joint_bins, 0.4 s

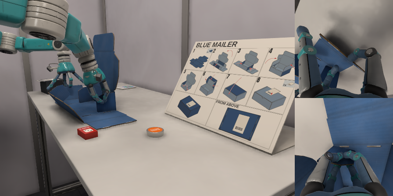R joints 74 27 -79 77 -117 72 119, 552 -88 50, 30 -1 -95, -62 76 -20, 1, tips 0 -7 121, 7 0 122, 0 7 124, -7 0 121. L joints 54 48 -54 88 -104 82 138, 501 245 57, 2 -16 -99, -7 99 -16, 33, tips 0 21 105, 94 0 111, 0 -26 111, -94 0 110. Torso joints 519. Base. Camera 247 -930 244, 50 84 -21, 85 -52 -2

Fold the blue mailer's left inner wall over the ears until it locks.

128 128 128 128 128 128 128 0 128 128 128 128 128 128 128 128 128 128 128 128 127 128 128 128 129 128 127 65 128 131 131 128 128 128 128 128 128 128 128 128 128 128 128 128
